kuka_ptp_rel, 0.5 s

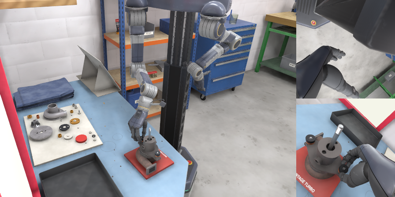R joints -37 14 0 75 -26 -61 60, 482 25 99, 3 15 -99, 98 -22 -1, 17, tips 14 31 124, 24 63 125, 7 62 124, -10 40 63, -21 39 56. L joints -17 -63 -17 120 0 -103 0, -148 185 189, -91 39 -14, -2 29 96, 96, tips 15 12 123, 21 -106 124, 4 -106 125, -13 -107 122, -28 -104 102. Torso joints 715. Base. Camera 1327 423 869, -79 -35 -50, -42 91 3

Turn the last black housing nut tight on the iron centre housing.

R: PTP_REL {A1 -9.58, A2 22.06, A3 5.65, A4 -30.53, A5 -12.73, A6 -29.60, A7 58.63}
R: GRIP(2.2)
R: SET_thumb({thumb_x -0.2, thumb_y -3.4, thumb_z 1.9})
R: SET_index({index_x 0.7, index_y 1.2, index_z 1.4})
R: SET_middle({middle_x -0.6, middle_y 2.5, middle_z 2.0})
R: SET_ring({ring_x 0.1, ring_y 0.0, ring_z -4.7})
R: SET_little({little_x -0.5, little_y -0.3, little_z -2.2})
L: PTP_REL {A1 0.03, A2 0.04, A3 -0.06, A4 -0.06, A5 -0.03, A6 0.01, A7 0.04}
